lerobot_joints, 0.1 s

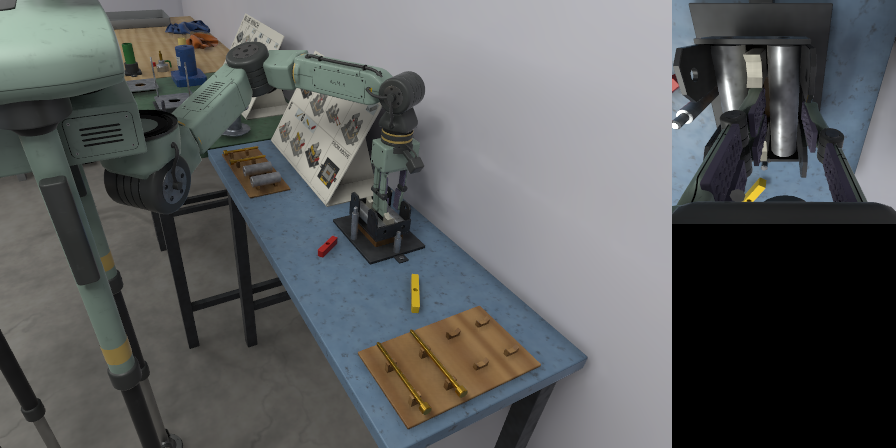R joints -43 108 84 105 -109 -91 -152, 691 -101 79, 0 0 -100, 100 -3 0, 33. Torso joints 617. Base. Camera 171 -796 603, 40 72 -56, 88 -47 3
{"j1.pos": -42.8, "j2.pos": 107.6, "j3.pos": 84.1, "j4.pos": 105.1, "j5.pos": -108.7, "j6.pos": -90.9, "j7.pos": -151.7, "grip.pos": 27, "t1.pos": 617.3, "forward.pos": 0.0, "left.pos": 0.0, "turn_left.pos": 0.0}

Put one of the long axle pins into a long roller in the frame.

{"j1.pos": -41.6, "j2.pos": 110.6, "j3.pos": 80.8, "j4.pos": 102.4, "j5.pos": -111.7, "j6.pos": -94.3, "j7.pos": -151.4, "grip.pos": 27, "t1.pos": 616.8, "forward.pos": 0.0, "left.pos": 0.0, "turn_left.pos": 0.0}
